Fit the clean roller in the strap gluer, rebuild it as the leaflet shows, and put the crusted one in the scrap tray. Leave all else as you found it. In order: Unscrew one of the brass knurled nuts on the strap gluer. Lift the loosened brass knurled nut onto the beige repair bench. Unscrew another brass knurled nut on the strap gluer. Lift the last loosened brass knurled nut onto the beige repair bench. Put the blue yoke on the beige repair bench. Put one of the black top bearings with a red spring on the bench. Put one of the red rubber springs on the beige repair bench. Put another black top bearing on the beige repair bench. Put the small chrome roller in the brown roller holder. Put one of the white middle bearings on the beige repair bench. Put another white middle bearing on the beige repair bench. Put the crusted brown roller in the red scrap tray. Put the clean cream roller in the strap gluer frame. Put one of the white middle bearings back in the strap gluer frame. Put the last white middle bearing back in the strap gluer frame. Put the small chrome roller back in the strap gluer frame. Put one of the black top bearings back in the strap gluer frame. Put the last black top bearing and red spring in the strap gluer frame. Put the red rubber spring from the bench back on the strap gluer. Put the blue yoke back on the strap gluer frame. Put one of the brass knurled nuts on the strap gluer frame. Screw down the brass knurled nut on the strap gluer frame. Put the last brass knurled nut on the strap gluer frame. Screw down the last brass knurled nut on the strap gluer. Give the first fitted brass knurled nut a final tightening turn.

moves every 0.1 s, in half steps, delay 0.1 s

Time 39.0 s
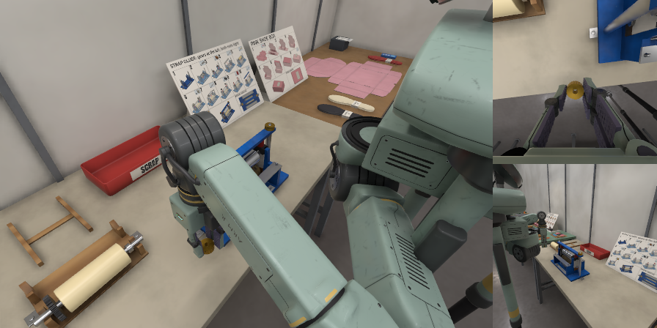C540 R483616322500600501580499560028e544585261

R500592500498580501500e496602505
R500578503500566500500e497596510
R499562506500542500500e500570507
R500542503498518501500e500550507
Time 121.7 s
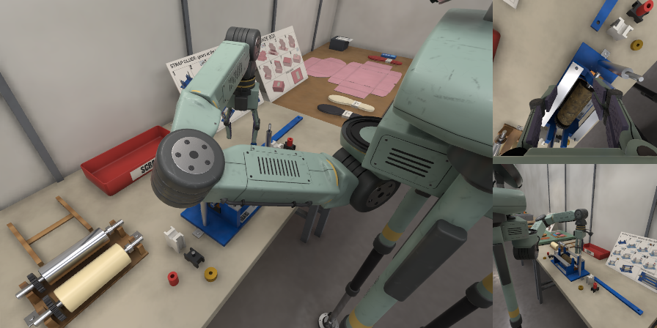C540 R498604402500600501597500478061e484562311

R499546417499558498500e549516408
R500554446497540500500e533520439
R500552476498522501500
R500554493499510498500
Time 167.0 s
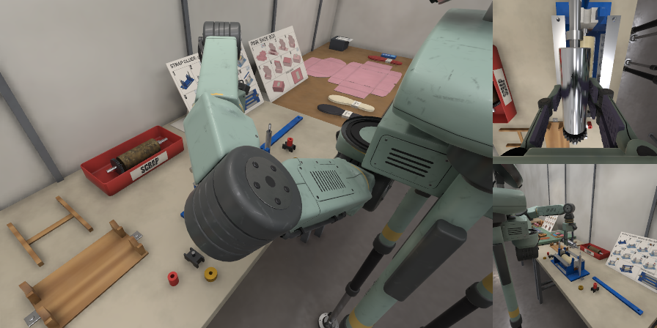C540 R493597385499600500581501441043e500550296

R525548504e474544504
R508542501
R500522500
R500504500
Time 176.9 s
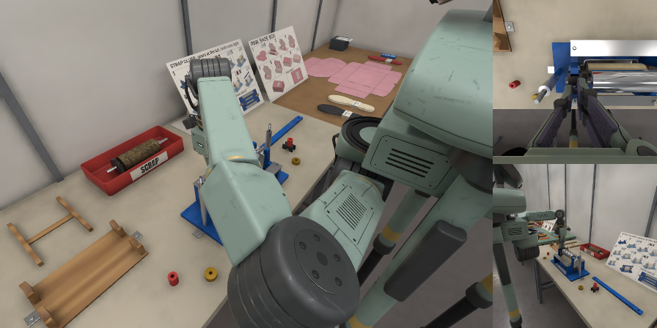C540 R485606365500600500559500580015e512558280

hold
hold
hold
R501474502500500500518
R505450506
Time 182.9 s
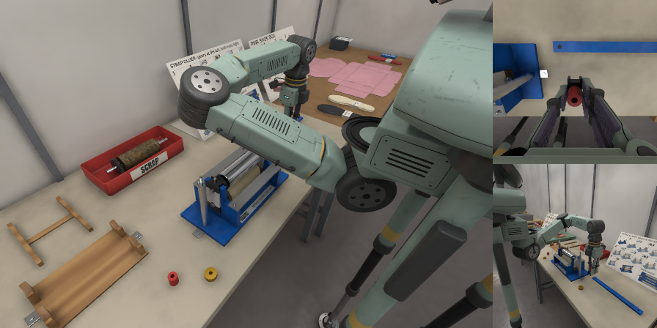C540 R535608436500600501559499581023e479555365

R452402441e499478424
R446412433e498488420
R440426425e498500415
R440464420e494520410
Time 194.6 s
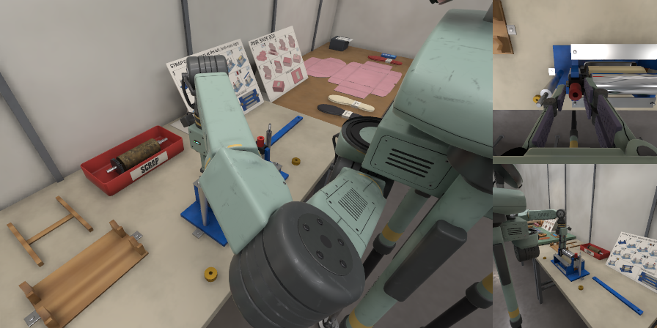C540 R483605366500600500559500581031e513554282

R506440515500512500500
R511442536500526500500e465490533
R519460570500542500500e435498557
R524484598499554498500e411508582
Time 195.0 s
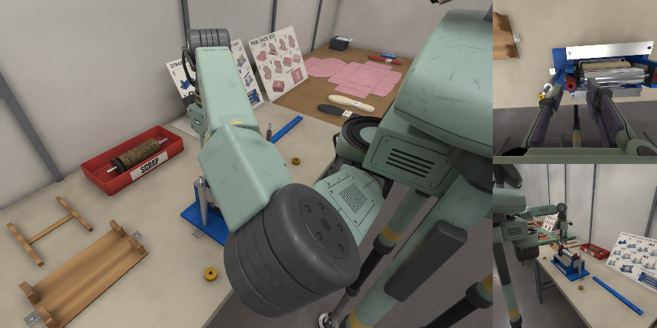C540 R485592372499600500570500571044e506551289

R527504612499564498500e408510599
R527520616500568500500
R532530613503564500500
R540536609502558499500
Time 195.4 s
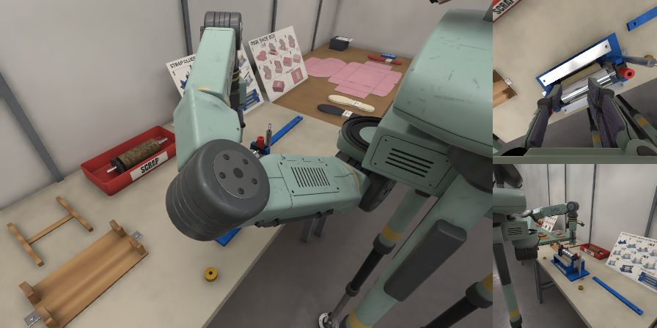C540 R491593396500600499595500531044e488553311

R546542608502554499500
R551544604503548500500
R556544600503540500500
R560544600503536500500
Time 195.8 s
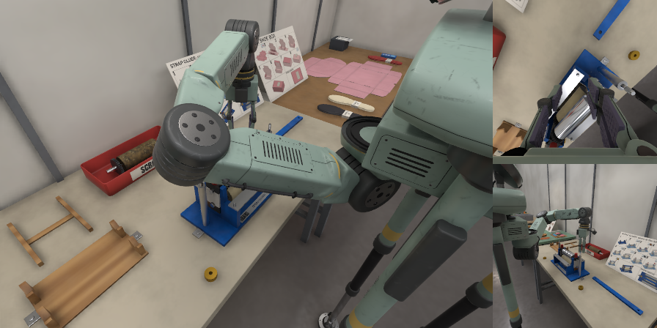C540 R501602419500600499600500492044e479555336

R562544596503532500500
R565546596503530500500
R564544592502526499500
R566544591502524499500
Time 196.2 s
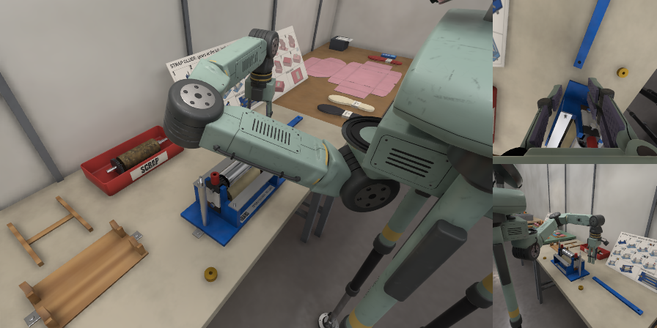C540 R515612440500600499595500469044e478557362

R567546592503524500500
R566546591503522500500
R565544586503522500500
R557540575503520500500
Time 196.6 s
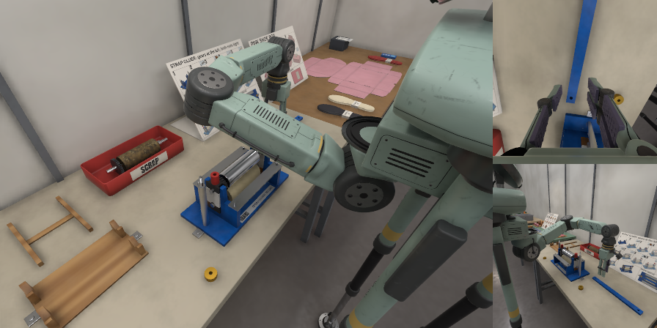C540 R530622460500600499588499452044e484562386

R541530557503518500500
R527522537502514499500
R515512521502510499500
R505506506
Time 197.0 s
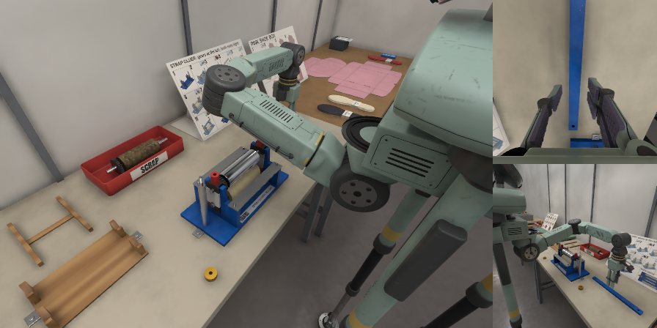C540 R538628471500600499581499441044e489565397

R498502501
hold
hold
hold
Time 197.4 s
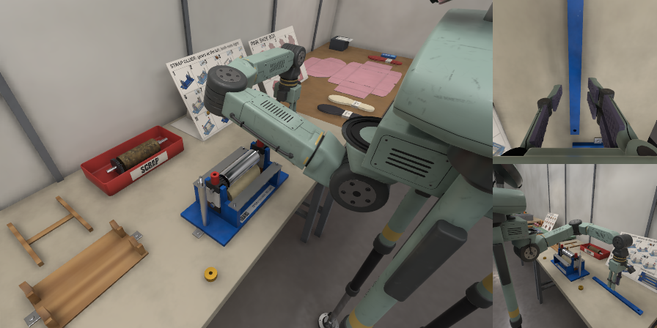C540 R538628472500600500580500441044e488565397

R500522500
R500544500
R500550500
R502544499
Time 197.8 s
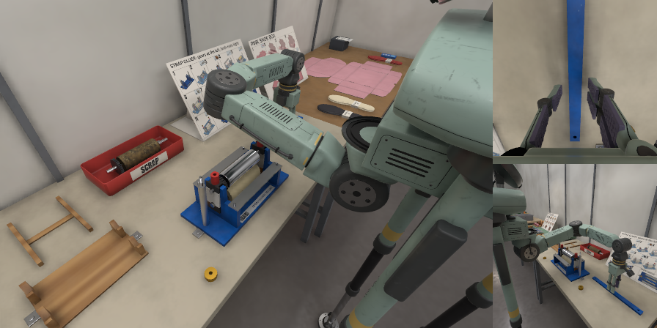C540 R538636472500600500580500441044e488569397

R502526499
R500510500
hold
R500500500500500500471
R500500500
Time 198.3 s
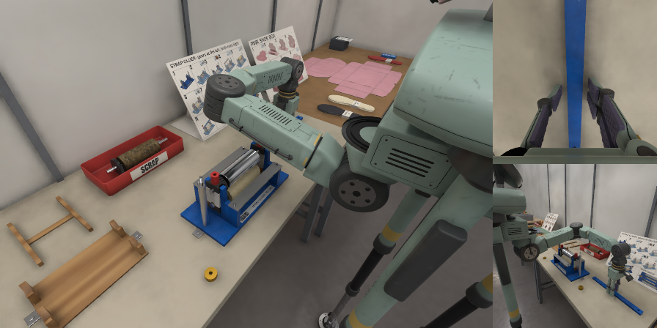C540 R539639472500600500580500441044e488570398

hold
hold
hold
hold
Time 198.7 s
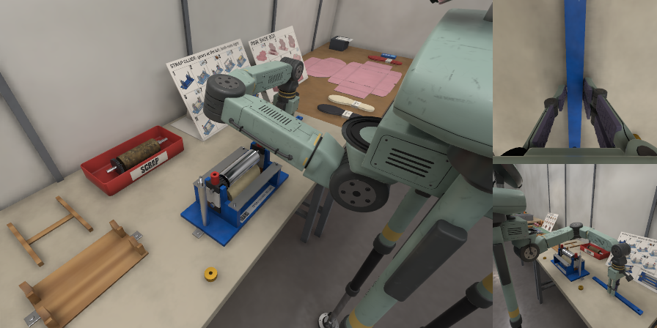C540 R539639472500600500580500441026e488570398

hold
hold
hold
hold
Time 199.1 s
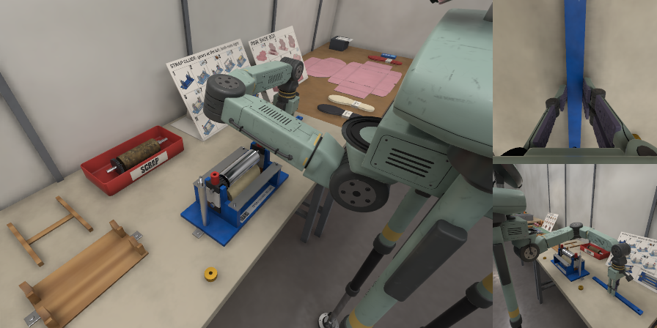C540 R539639472500600500580500441026e488570398

R498474497
R492444489e495478484
R477418468e484466457
R462406444e475460434
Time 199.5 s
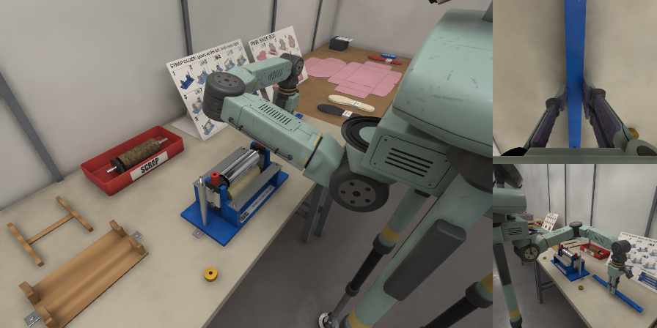C540 R537632470500600500580500441026e486566393

R450408425e469458414
R448420414
R446426408
R449428406
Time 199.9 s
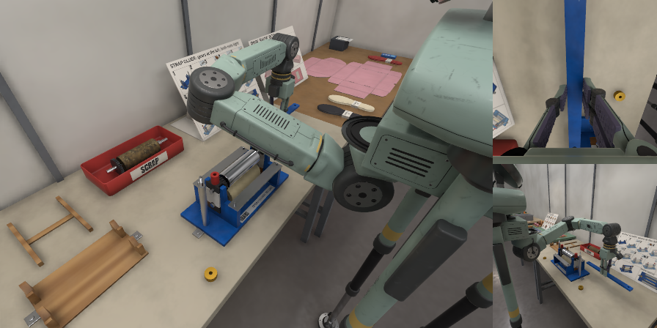C540 R526613453500600501580500441026e480558372

R451430405
R452432404
R452434399
R455438397
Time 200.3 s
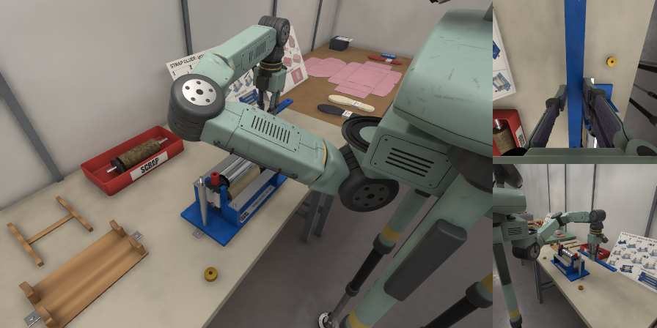C540 R516599432500600501580500440026e478555348

R454440392
R456442391e521494383
R457454390e533492382
R459466386e546492376
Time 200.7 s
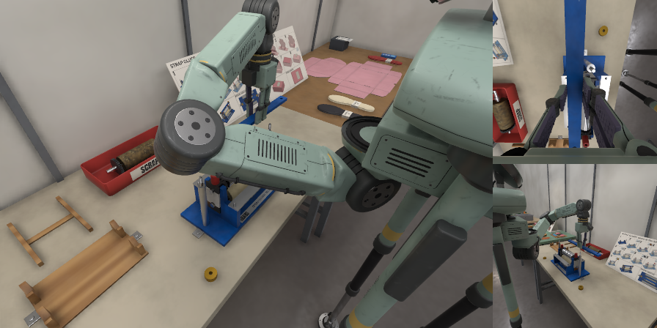C540 R505586405500600501580501440026e482555323

R464490395e553496382
R471514412e560494395
R481532447e541502431
R491536477e514514468
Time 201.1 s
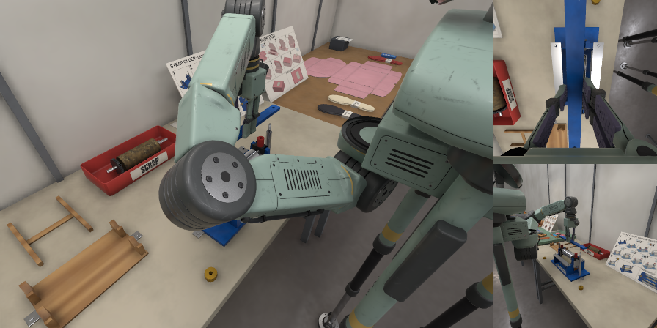C540 R499587388500600500580500441026e493555301

R498522494e501512487
R500508497e499504496
hold
hold
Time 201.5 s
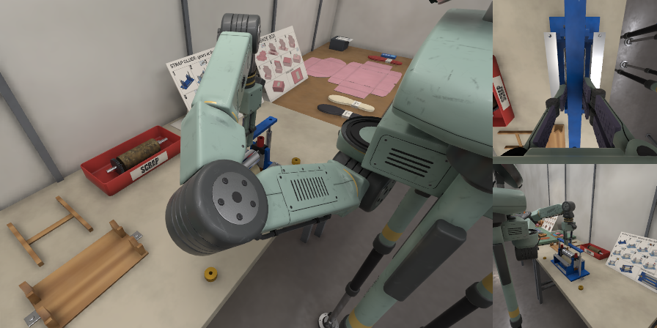C540 R498592386500600500580500441026e493557300

hold
R500498500
R500502500
R500506500
R500508500
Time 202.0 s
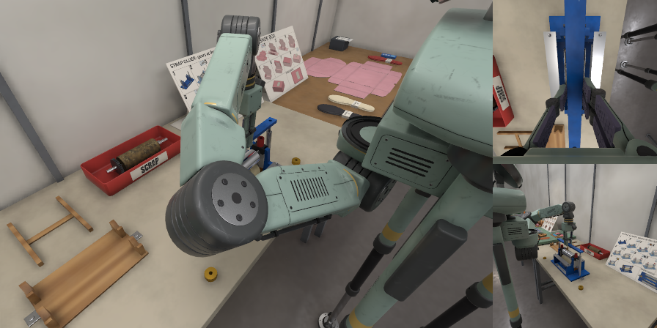C540 R498593386500600500581500441026e493558300

R500508500
R502508499
R503506500
R500506500
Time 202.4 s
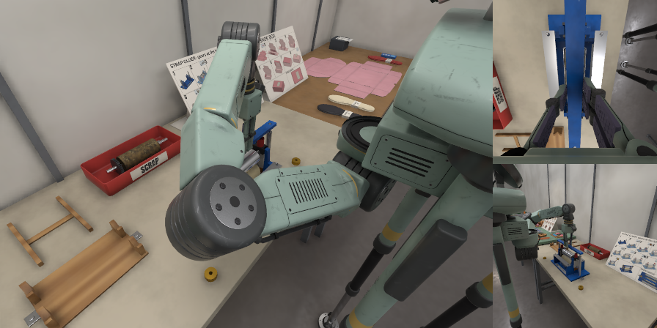C540 R498596386500600500581500441026e493559299

R500506500
R500506500
R500508500
R500508500
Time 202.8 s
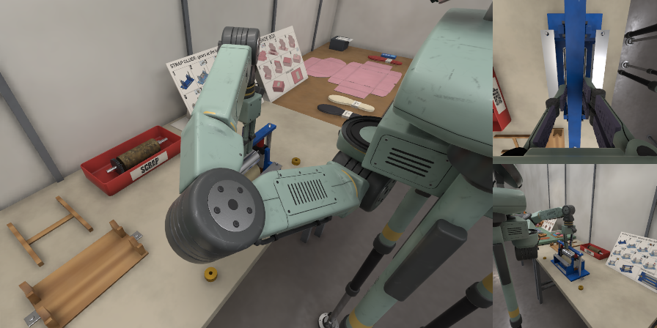C540 R498598386499600499581500441026e492560299

R500508500
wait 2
R500504500
hold
R502506499
hold
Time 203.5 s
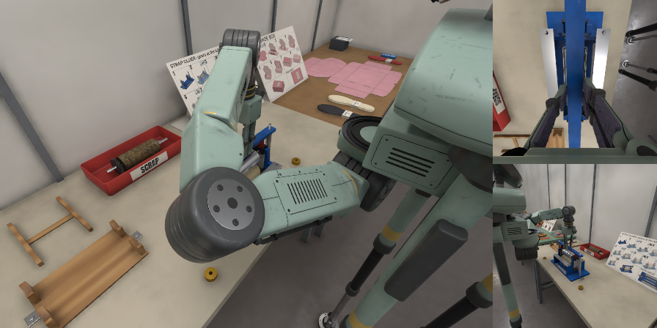C540 R498599386499600499581500441026e492560299

R502504499
hold
hold
hold
hold
R502506499
R502504499
hold
hold
hold
hold
R502506499
R502504499
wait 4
R502506499
hold
R502504499
hold
hold
R502500499
R502496499
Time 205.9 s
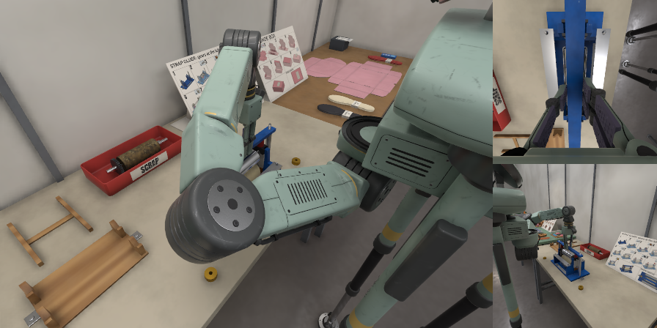C540 R498599386499600499580500441026e492560299

R500492500502498499500
R500490500
hold
R500496500
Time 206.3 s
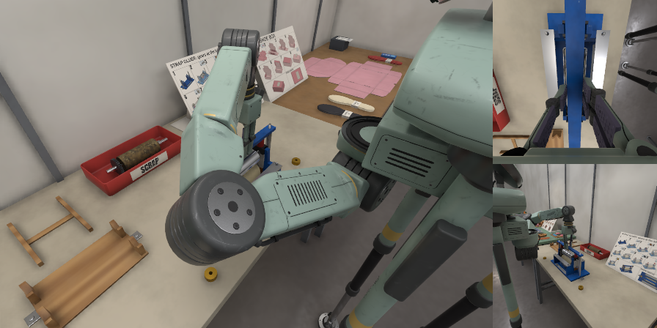C540 R498598386500600500581500441026e492560299

R500500500
R500502500
R500504500
R500502500
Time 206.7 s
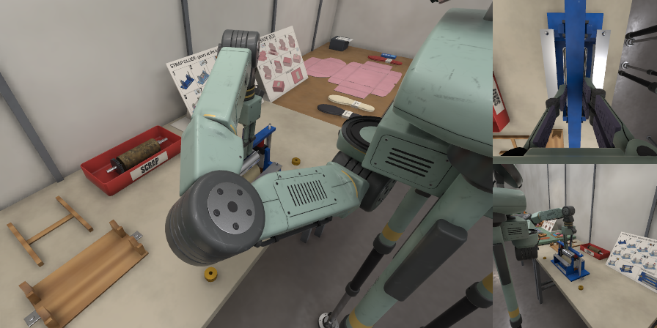C540 R498599386500600500581500441026e492561299

R500500500
hold
hold
R500502500498500501514
hold
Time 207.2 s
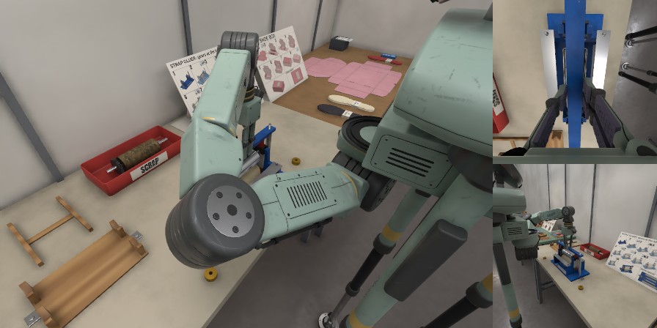C540 R498600386501600501581500441026e492561298

hold
hold
hold
hold
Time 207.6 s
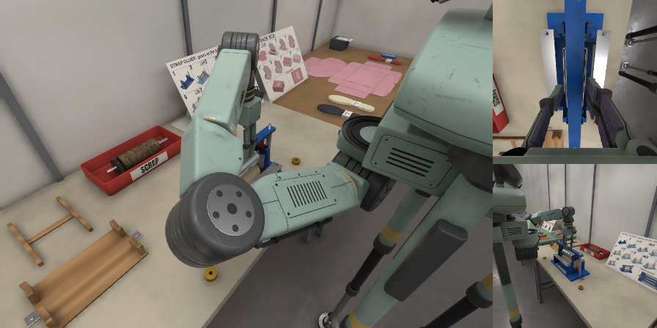C540 R498600386500600500581500441040e492561299

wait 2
Re497506502
Re486524508
Re476542515
R500498500500500500506e477540516
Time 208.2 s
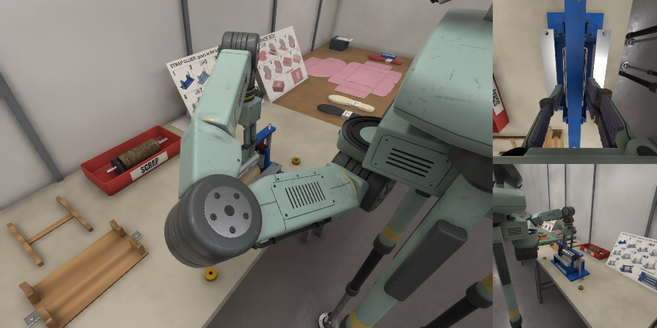C540 R498600386500600500581500441040e489566300

R500480497498496501500e489510513
R500456493498490501500
R498448470500470500500
R492454441500446500500
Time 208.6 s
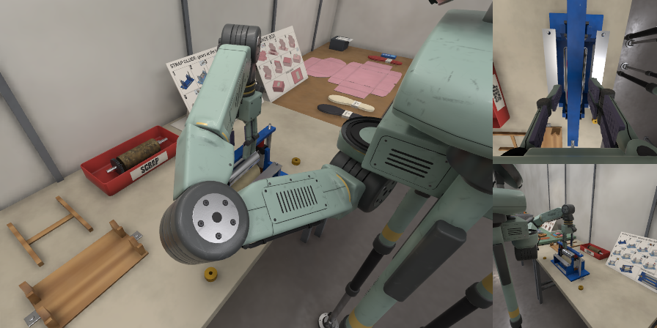C540 R498593385500600500585500447046e491564299

R487480411500428500500
R483508389500416500500
R481534382499418498500
R478548388499424498500
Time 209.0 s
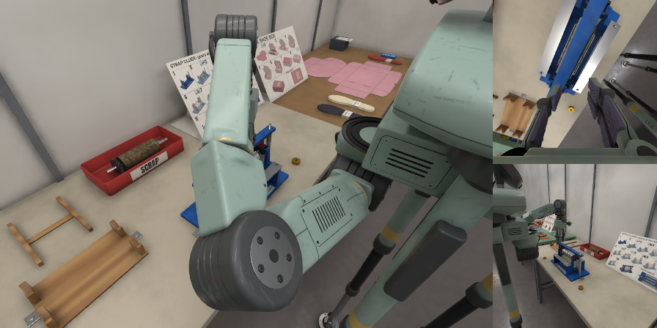C540 R495591364499600501600501500046e511566279

R475562394500432500500
R475570397498436501500
R473576401497442500500
R471580410497448500500
